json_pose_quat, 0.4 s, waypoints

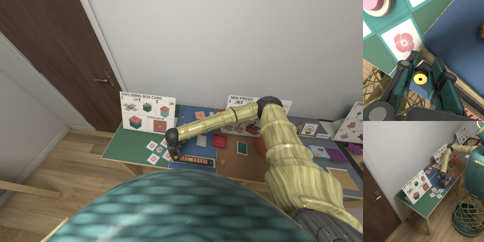R 460 51 45, 0 0 -100, 30 -95 0, 28. Base. Camera 126 1 824, 62 1 -78, 2 -100 0
{"arm": {"position": [0.460, 0.051, 0.045], "rotation": [0.000, 0.989, 0.150, -0.002], "gripper": 0.028}, "base": [0.000, 0.000, 0.000]}

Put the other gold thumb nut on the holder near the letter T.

{"arm": {"position": [0.472, 0.050, 0.075], "rotation": [-0.004, 0.979, 0.204, 0.020]}}
